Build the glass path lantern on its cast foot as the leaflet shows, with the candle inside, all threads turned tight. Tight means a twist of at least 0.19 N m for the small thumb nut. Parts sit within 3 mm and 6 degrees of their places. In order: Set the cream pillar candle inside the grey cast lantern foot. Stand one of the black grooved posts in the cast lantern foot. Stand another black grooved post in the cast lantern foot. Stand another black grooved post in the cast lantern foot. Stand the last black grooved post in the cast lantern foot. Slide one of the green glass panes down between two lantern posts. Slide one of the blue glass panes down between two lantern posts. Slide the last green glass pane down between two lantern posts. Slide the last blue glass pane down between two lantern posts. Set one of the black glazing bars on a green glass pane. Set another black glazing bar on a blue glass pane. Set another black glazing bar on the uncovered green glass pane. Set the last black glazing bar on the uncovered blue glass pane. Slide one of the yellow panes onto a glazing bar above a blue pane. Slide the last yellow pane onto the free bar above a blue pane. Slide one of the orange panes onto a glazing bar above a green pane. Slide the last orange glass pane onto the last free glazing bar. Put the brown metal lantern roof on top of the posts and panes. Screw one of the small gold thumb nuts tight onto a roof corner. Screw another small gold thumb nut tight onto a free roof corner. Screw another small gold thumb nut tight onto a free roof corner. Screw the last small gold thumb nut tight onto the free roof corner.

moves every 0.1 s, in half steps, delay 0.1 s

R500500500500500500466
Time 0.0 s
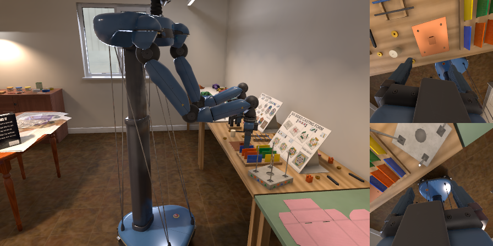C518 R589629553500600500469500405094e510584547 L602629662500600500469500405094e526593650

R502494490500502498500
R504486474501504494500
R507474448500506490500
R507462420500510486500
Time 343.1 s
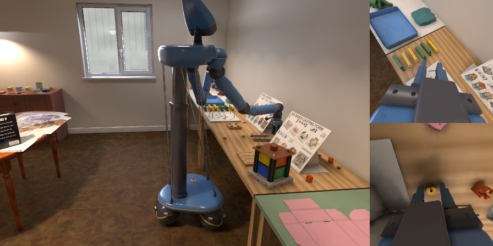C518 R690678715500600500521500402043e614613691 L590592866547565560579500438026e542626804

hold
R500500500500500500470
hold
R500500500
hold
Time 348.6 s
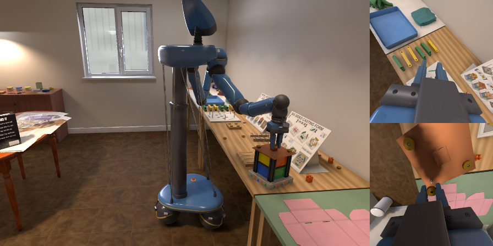C518 R617622527500600500599500517024e588587598 L590592866547565560579500438026e541626804

hold
hold
hold
R498514501
R498530501
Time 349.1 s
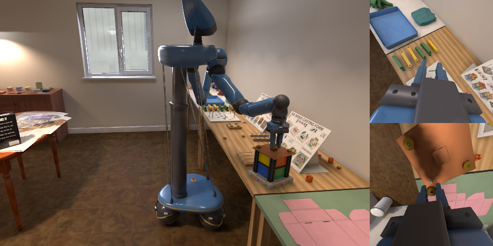C518 R617623527500600499599500517024e588587598 L590592866547565560579500438026e542626804

R498532501
R500524500
R500518500
R500514500
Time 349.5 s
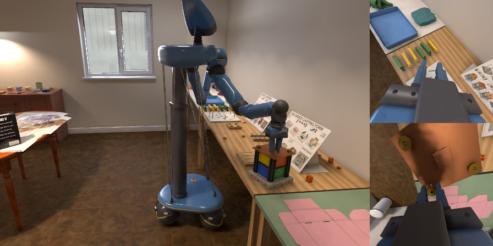C518 R617629527500600500599500517024e587589599 L590592866547565560579500438026e542626804

R500512500
R498512501
R498510501
hold
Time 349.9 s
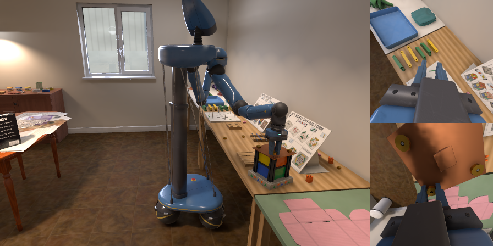C518 R616632528500600500599500517024e587590600 L590592866547565560579500438026e542626804

hold
R500498500
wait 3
R502498499
hold
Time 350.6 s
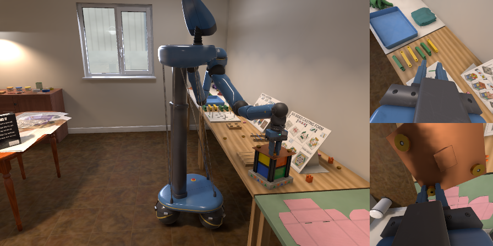C518 R617632527500600500599500517023e587591600 L590592866547565560579500438026e542626804

R500498500
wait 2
R500504500
R500508500500508500500
R500506500500546500500
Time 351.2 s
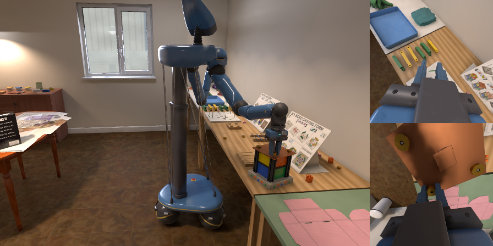C518 R617632527500600499599500517023e587590600 L590592866547565560579500438026e542626804

R502502499499588498500
R502500499500606500500
R502500499500608500500
R502500499499608498500
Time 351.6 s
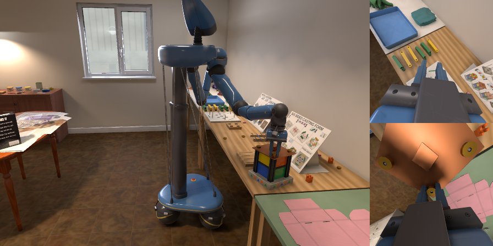C518 R617633527500600500592500462023e587590600 L590592866547565560579500438026e541626804

R502500499499608498500
R502500499499610498500
R502500499499610498500
R502500499499608498500
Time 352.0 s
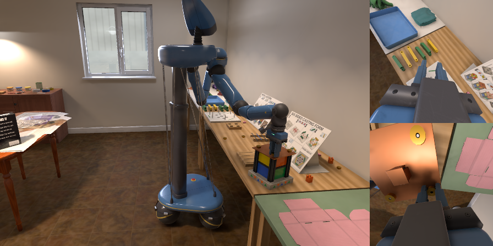C518 R617633527499600500533500406023e587590600 L590592866547565560579500438026e542626804

R500500497499608498500
R500500497499610498500
R500500497499610498500
R500500497500608500500
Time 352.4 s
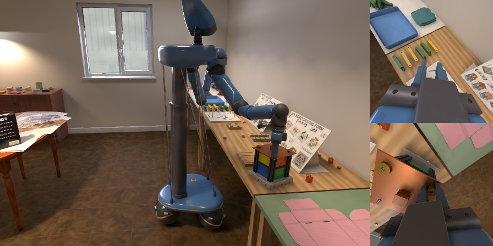C518 R617633527499600500452500412023e587590600 L590592866547565560579500438026e541626804

R500500497500608500500
R500500497499608498500
R500500497499608498500
R500500500499610498500
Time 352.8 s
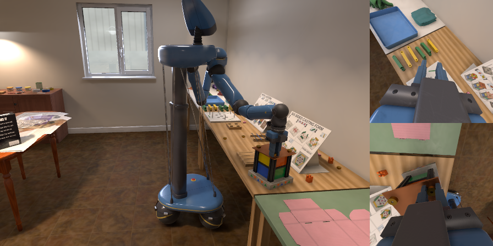C518 R617633527499600500403500477023e587589599 L590592866547565560579500438026e541626804

R500500500499610498500
R500500500499608498500
R500500500499608498500
R500500500499610498500
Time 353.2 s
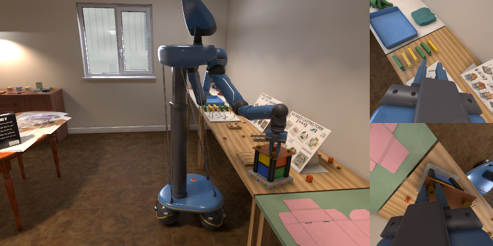C518 R616633527500600500418500557023e587590600 L590592866547565560579500438026e542626804

R500498500499608498500
R500498500499608498500
R500498500499610498500
R500498500499610498500
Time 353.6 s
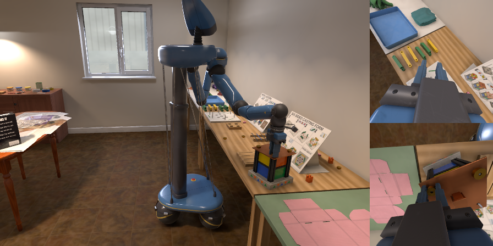C518 R616633527500600500487500599023e587590600 L590592866547565560579500438026e542626804

R503498500499608498500
R503498500499608498500
R503498500499602498500
R502498499499562498500
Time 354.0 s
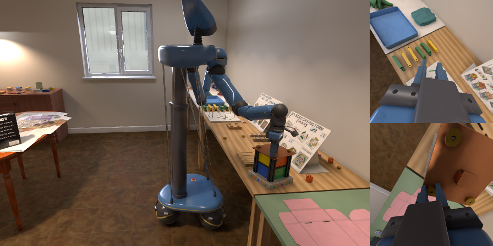C518 R616633527500600500565500576023e587591600 L590592866547565560579500438026e542626804

R502498499500522500500
hold
hold
R502498499500498500510
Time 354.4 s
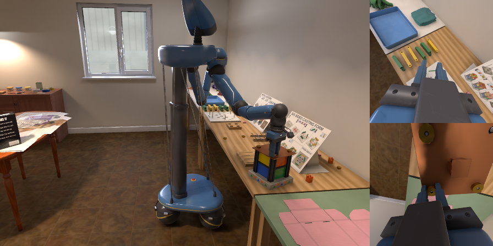C518 R616633527500600500584500554023e587591600 L590592866547565560579500438026e542626804

R502498499500498500509
hold
hold
hold
hold
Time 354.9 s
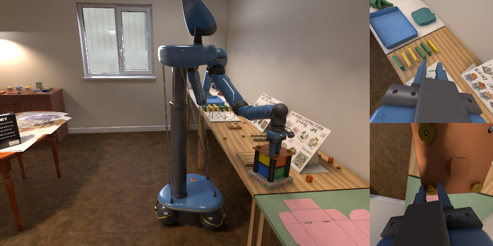C518 R617633527500600500584500555032e587590600 L590592866547565560579500438026e541626804

hold
R498500501
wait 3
R500500500500454500500
R499500498500406500500
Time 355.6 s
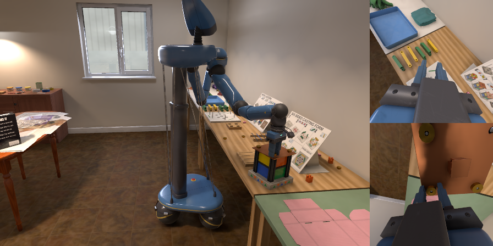C518 R617633527500600500584500555032e587590600 L590592866547565560579500438026e542626804

R499500498500392500500
R500500500500390500500
R500500500500390500500
R500500500500390500500
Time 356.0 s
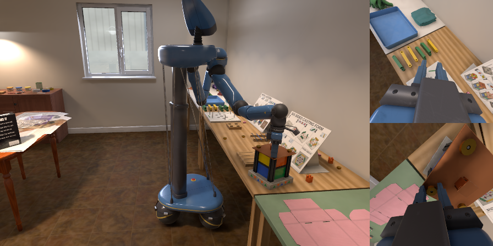C518 R616633527500600500521500598032e587590600 L590592866547565560579500438026e542626804

R498500501500390500500
R498500501500390500500
R500500500500390500500
R500498500500390500500
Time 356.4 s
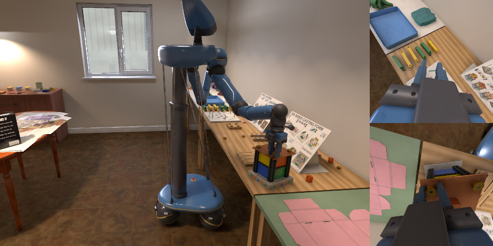C518 R616634527500600500441500581032e587591600 L590592866547565560579500438026e542626804

R500498500500390500500
R500500500500390500500
R500500500498392501500
R500500500498392501500
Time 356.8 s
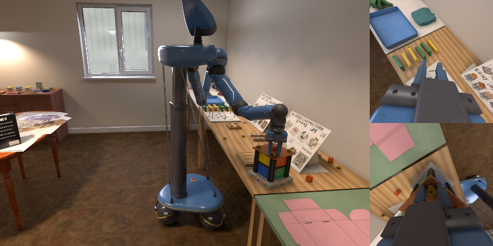C518 R616634527500600500400500509032e587590600 L590592866547565560579500438026e542626804

R500500500500390500500
R500498500500390500500
R499498498500390500500
R498500501500390503500
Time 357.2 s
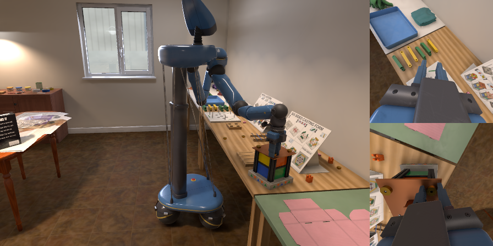C518 R617634527500600500427500432032e587591600 L590592866547565560579500438026e542626804

R498500501498390501500
R500500500500390500500
R500498500500390500500
R500498500500390500500
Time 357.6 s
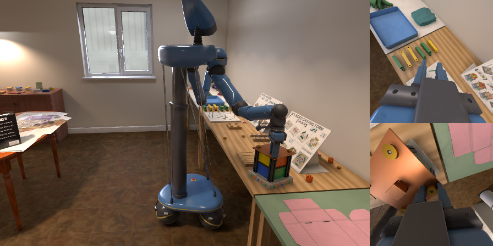C518 R616634527500600500503500400032e587591600 L590592866547565560579500438026e542626804

R500500500498390501500
R500500500498392501500
R500500500501392502500
R500500500501398502481
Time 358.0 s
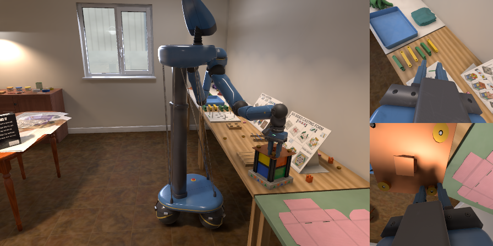C518 R616634527500600499569499428032e587591600 L590592866547565560579500438026e542626804

R500498500500436500500
hold
hold
R500500500500500500500
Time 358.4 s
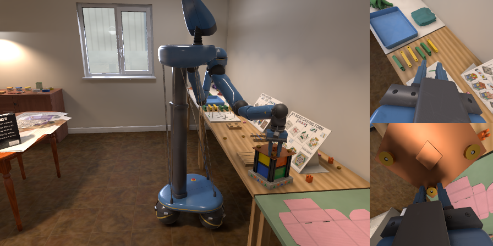C518 R616633527500600500598500479031e587590600 L590592866547565560579500438026e542626804

hold
R497500500500508500500
R497500500500546500500
R500500500500588500500
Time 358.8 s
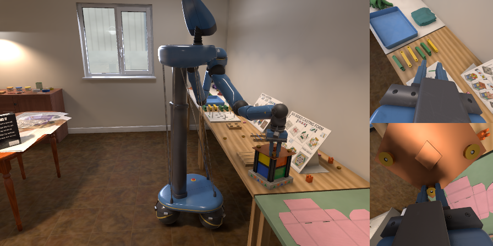C518 R617633527500600500597500477023e587590600 L590592866547565560579500438026e541626804

R500500500500608500500
R498500501499610498500
R497500500499610498500
R497500500500610500500
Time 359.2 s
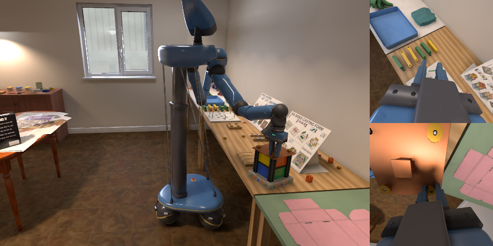C518 R617634527500600500556500417023e587591600 L590592866547565560579500438026e542626804

R498500501500610500500
R498500501502610499500
R498500501502608499500
R498500501500610500500
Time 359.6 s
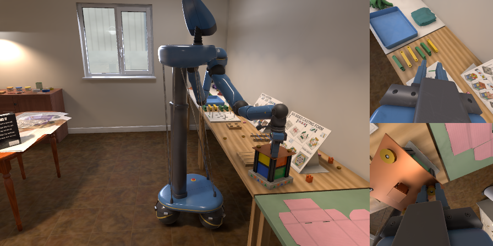C518 R617634527500600500474500403023e587590600 L590592866547565560579500438026e542626804

R498500501500610500500
R498500501500610500500
R498500501500610500500
R498500501499608498500
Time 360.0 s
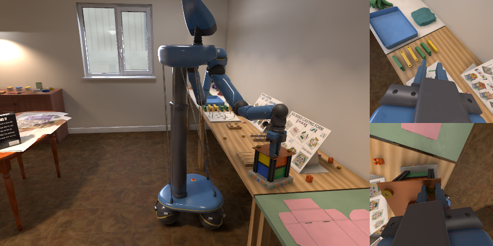C518 R617634527500600500411500455023e587590600 L590592866547565560579500438026e542626804

R498500501499610498500
R498500501502610499500
R498500501502610499500
R498500501499610498500
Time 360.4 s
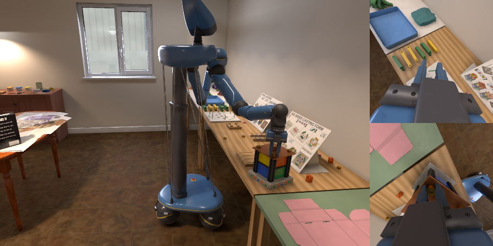C518 R617634527500600500407500537023e587590600 L590592866547565560579500438026e542626804

R498500501499610498500
R498498501502610499500
R498498501502610499500
R500498500499610498500
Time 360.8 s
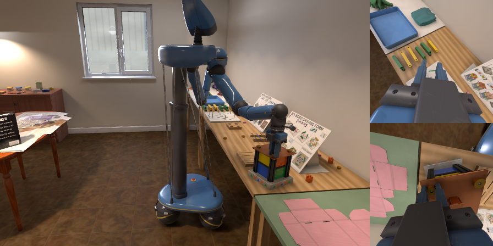C518 R616634527500600500466500594023e587590600 L590592866547565560579500438026e542626804

R500498500500610500500
R500498500500610500500
R500498500499610498500
R500498500499602498500
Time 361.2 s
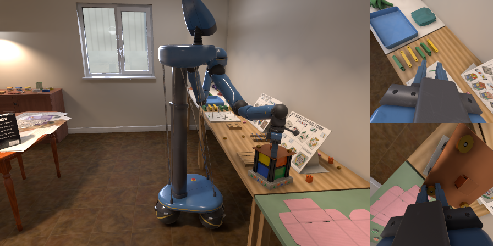C518 R616634527500600500548500588023e587590600 L590592866547565560579500438026e542626804

R500498500500564500500
hold
hold
hold
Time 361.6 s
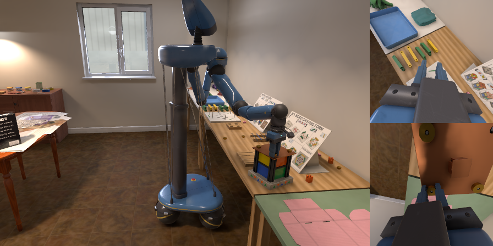C518 R617634527500600500584500555023e587591600 L590592866547565560579500438026e542626804

R500498500500500500510
R500498500500500500509
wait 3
R498500501
R498500501500474500500
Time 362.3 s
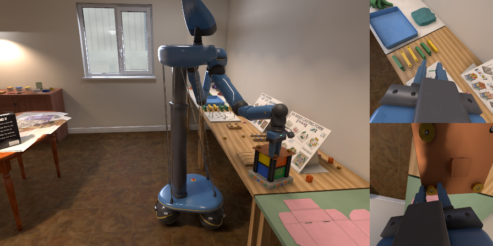C518 R617633527500600500584500555032e587590600 L590592866547565560579500438026e542626804

R499500498500430500500
R500500500500400500500
R500500500500392500500
R498500501500392500500
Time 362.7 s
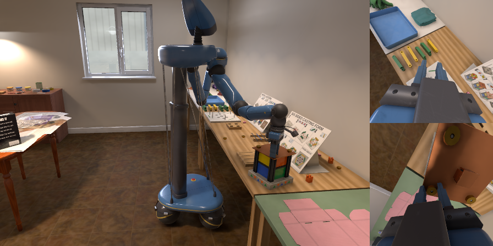C518 R616634527500600500550500586032e587591600 L590592866547565560579500438026e542626804

R498500501500390500500
R500500500500390500500
R500500500498390501500
R500498500498390501500
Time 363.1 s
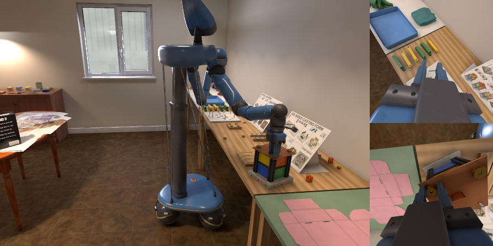C518 R616634527501600500469500595032e587591600 L590592866547565560579500438026e542626804

R500500500501390502500
R500500500501390502500
R500500500500392500500
R500500500500392500500
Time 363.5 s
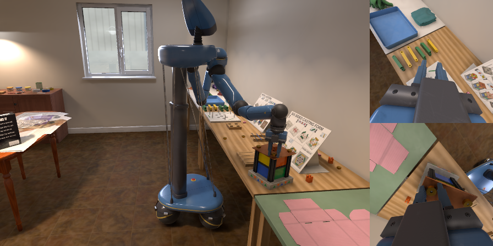C518 R616634527500600500408500540032e587590600 L590592866547565560579500438026e542626804

R500498500500390500500
R500498500500390500500
R498500501498390501500
R498500501498390501500
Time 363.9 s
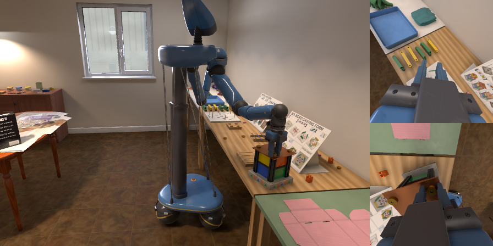C518 R617634527500600500409500458032e587590600 L590592866547565560579500438026e542626804

R500500500500390500500
R500498500501390502500
R500498500501390502500
R500500500500390500500
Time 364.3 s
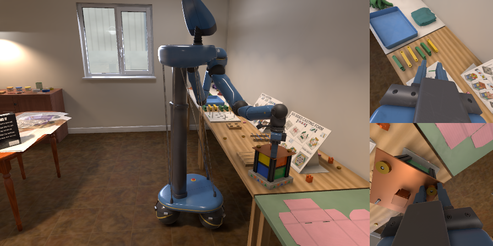C518 R616634527500600500471500404032e587591600 L590592866547565560579500438026e542626804

R499500498500390500500
R500500500498390501500
R500498500498390501500
R500500500500392500500
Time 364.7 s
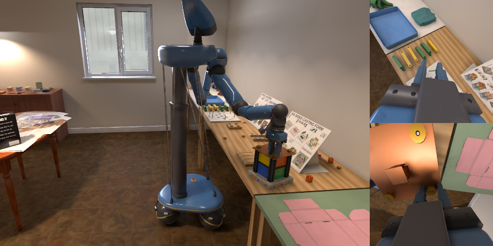C518 R616634527500600500553500415032e587590600 L590592866547565560579500438026e542626804

R500500500500392500500
R500500500500416500481
R500500500500460500500
R500498500500490500500
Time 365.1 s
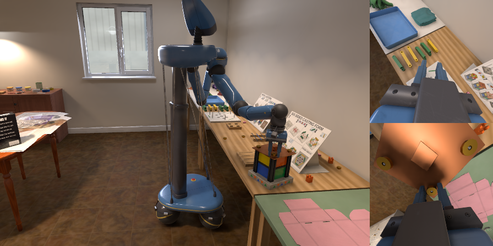C518 R616634527500600499595500470032e587591600 L590592866547565560579500438026e542626804

hold
hold
hold
R498500501500526500500
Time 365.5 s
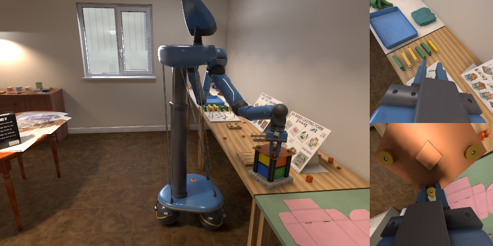C518 R617634527500600500598500480023e587591600 L590592866547565560579500438026e542626804

R498500501500570500500
R498500501500600500500
R498500501500608500500
R498500501500610500500
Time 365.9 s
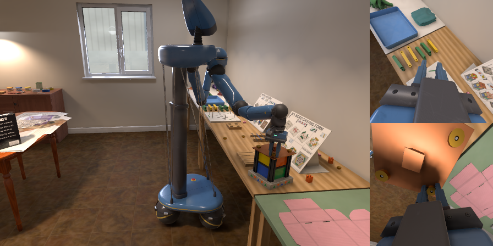C518 R617634527500600500579500438023e587591600 L590592866547565560579500438026e542626804

R498500501499610498500
R498500501499610498500
R498498501502610499500
R498498501502610499500
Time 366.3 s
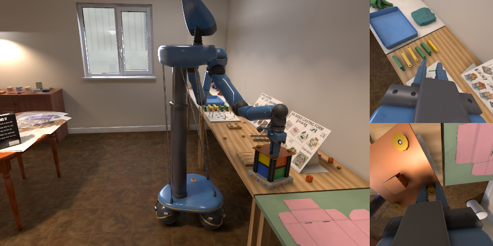C518 R617634527500600499506499400023e587591600 L590592866547565560579500438026e542626804

R498498501500610500500
R498498501500610500500
R498498501499610498500
R498498501499610498500
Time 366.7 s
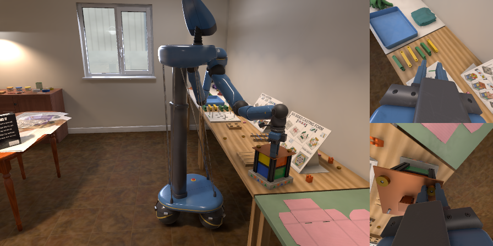C518 R617634527500600500437500422023e587590600 L590592866547565560579500438026e542626804

R498498501502610499500
R498498501502610499500
R498498501500610500500
R498498501499610498500
